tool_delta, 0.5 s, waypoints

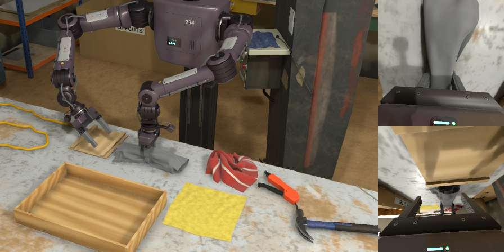R -317 1045 1585, 66 71 -26, 37 0 93, 100. L -119 1090 1530, 0 100 0, -32 0 -95, 44. Base. Camera 1114, 2 53 85, 100 -3 0

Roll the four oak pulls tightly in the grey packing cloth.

R500500500 L500500494500500500494 B500500500
